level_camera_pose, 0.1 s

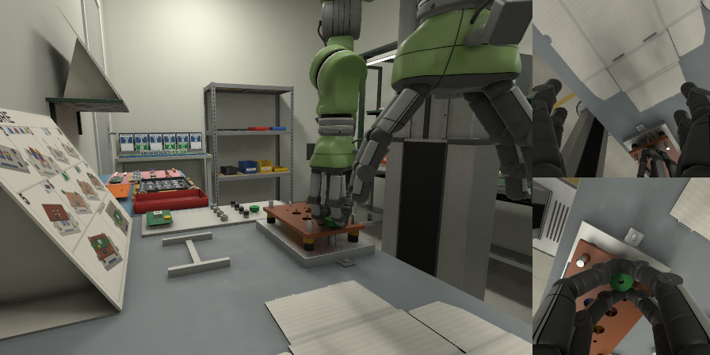R 119 158 510, -1 100 0, -60 -1 -80, 0, tips 19 -6 145, 18 2 145, -18 7 148, -18 -1 145. L 164 55 271, 0 100 0, -98 0 19, 126, tips 18 74 147, 18 -74 147, -18 -74 147, -18 74 147. Base. Camera 228, 0 16 99, 100 1 0
R530539377499600500440499420000t500500500i500500500m500500500r500500500 L541514318500600500402500519126t500500500i500500500m500500500r500500500 B500500500

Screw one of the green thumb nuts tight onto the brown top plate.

R530539378500600500441500419000t500507496i500488493m500482490r500511493
